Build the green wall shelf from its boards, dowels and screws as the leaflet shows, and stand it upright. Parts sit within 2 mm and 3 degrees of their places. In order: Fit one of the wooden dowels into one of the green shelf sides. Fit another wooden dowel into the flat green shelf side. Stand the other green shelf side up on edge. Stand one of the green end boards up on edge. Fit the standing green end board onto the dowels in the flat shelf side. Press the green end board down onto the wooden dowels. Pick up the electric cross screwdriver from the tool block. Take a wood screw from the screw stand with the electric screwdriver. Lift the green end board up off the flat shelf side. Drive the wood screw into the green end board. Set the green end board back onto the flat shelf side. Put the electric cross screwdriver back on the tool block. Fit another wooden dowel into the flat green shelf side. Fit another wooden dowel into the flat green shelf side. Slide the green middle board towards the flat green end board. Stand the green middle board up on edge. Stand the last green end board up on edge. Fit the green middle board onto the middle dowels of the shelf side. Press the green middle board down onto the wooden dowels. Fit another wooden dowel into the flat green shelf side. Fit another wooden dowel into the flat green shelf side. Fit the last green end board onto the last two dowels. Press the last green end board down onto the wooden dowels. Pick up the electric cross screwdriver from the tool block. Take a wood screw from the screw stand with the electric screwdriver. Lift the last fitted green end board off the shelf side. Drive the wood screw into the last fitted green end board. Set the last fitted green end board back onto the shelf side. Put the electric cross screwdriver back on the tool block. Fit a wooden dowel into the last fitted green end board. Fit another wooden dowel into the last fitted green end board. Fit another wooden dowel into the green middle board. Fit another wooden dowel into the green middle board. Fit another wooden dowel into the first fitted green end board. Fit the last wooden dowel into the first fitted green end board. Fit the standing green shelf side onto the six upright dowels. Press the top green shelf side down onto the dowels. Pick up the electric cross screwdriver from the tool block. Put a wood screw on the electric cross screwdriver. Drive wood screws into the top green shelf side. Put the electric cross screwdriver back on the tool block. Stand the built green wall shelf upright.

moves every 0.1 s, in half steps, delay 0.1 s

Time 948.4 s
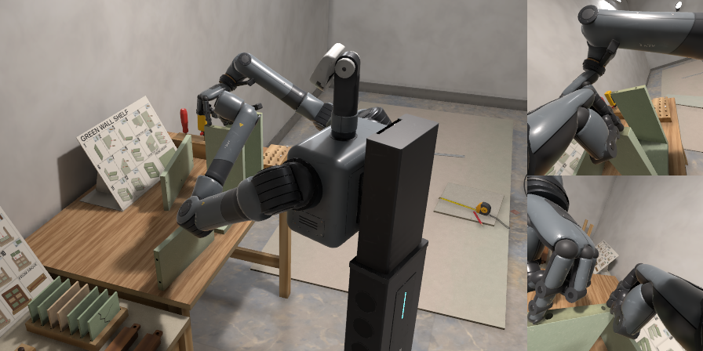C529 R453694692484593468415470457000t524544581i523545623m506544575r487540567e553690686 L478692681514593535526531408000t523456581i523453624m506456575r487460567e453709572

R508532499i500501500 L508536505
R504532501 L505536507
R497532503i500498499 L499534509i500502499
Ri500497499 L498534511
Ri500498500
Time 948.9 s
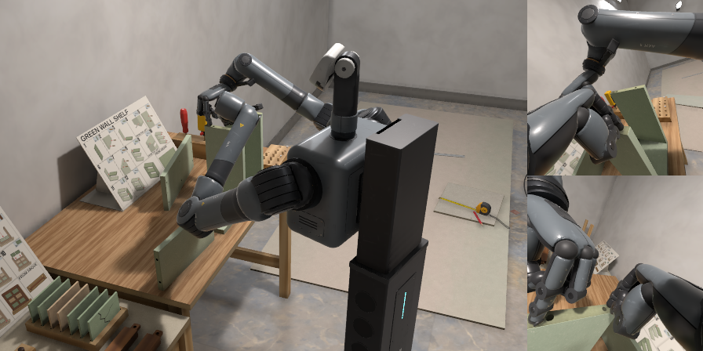C529 R454694692484593468415470457000t524544581i523545622m506544575r487540567e554690687 L478692680514593535526531408000t523456581i524451624m506456575r487460567e454709572

Ri500496499 Li500503499
Ri500496498 Li500505498
R498532505i500495497 L497536510i500503499
R492534507 L493538511i500504498
R491536510i500494498 L491540512
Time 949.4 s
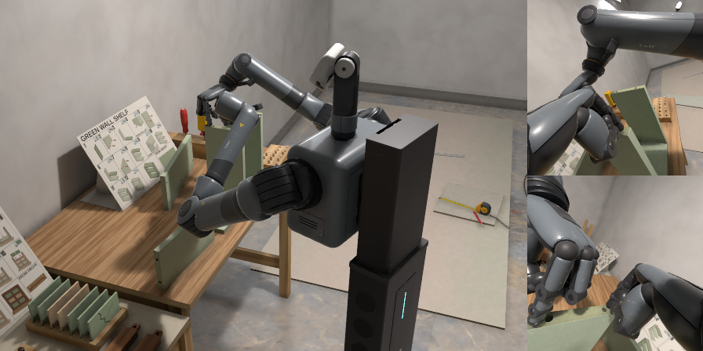C529 R453694691484593468415470456000t524544581i523543622m506544575r487540567e553690686 L478692681514593535526531408000t523456581i524452624m506456575r487460567e454709572

R502536506i500496498 L499540509
R514536503i500495498 L510540505i500505498
R506536504i500495497 L506540506
R495534504i500495497 L499538509
R493534505 L497538510i500506498
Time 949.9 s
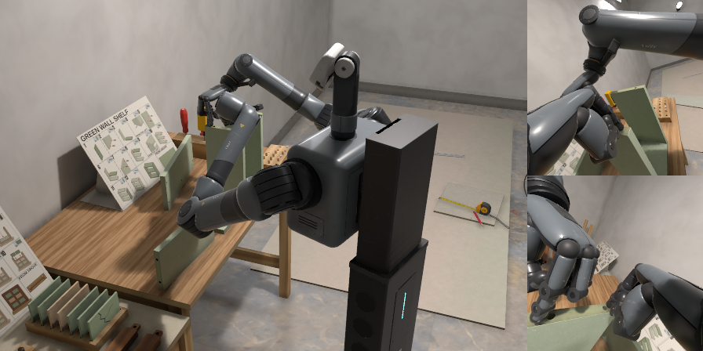C529 R454694692484593468415470457000t523542581i523544623m506544575r487540567e554691687 L479692680514593535526531409000t523456581i524452624m506456575r487460567e454709572

Li499507497
Ri500495498
Ri500497499
Ri500496498 L497538510
R495532508i500495497 L493538511i500506497
